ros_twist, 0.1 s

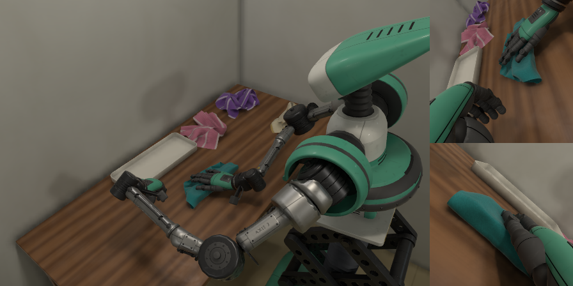R 457 113 753, 33 2 -95, 94 5 33, 29, tips 55 104 74, 27 143 97, 5 154 102, -17 142 102, -40 123 85. L 525 332 870, 2 -1 -100, -25 97 -1, 51, tips 14 -14 124, 20 -79 126, 4 -80 125, -13 -80 122, -28 -82 109. Base. Camera -70 814 1708, 46 -63 -62, -83 -56 -4

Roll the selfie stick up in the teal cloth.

right_twist: {linear: {x: -0.003, y: 0.002, z: 0.040}, angular: {x: 0.00, y: 0.00, z: 0.00}}
right_gripper: {position: 0.031}
right_thumb: {thumb_x: 0.000, thumb_y: 0.000, thumb_z: 0.000}
right_index: {index_x: 0.000, index_y: 0.000, index_z: 0.000}
right_middle: {middle_x: 0.000, middle_y: 0.000, middle_z: 0.000}
right_ring: {ring_x: 0.000, ring_y: 0.000, ring_z: 0.000}
right_little: {little_x: 0.000, little_y: 0.000, little_z: 0.000}
left_twist: {linear: {x: 0.000, y: 0.000, z: 0.000}, angular: {x: 0.00, y: 0.00, z: 0.00}}
left_gripper: {position: 0.051}
left_thumb: {thumb_x: 0.000, thumb_y: 0.000, thumb_z: 0.000}
left_index: {index_x: 0.000, index_y: 0.000, index_z: 0.000}
left_middle: {middle_x: 0.000, middle_y: 0.000, middle_z: 0.000}
left_ring: {ring_x: 0.000, ring_y: 0.000, ring_z: 0.000}
left_little: {little_x: 0.000, little_y: 0.000, little_z: 0.000}
cmd_vel: {linear: {x: 0.000, y: 0.000}, angular: {z: 0.00}}
